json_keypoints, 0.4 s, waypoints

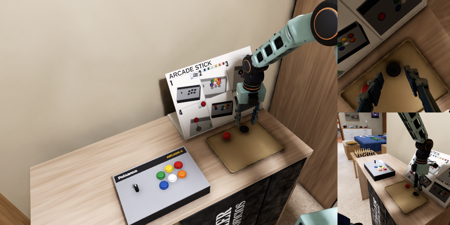R 567 82 69, 3 -1 -100, -16 -99 0, 51. Base. Camera -114 461 817, 74 -6 -67, -17 -98 -10
{"arm": {"points": [563.6, 82.7, 189.4, 572.6, 116.6, 69.3, 561.0, 46.5, 69.7]}, "base": [0.0, 0.0, 0.000]}

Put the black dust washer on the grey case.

{"arm": {"points": [562.6, 83.5, 155.2, 571.6, 117.4, 35.1, 560.0, 47.4, 35.4]}}
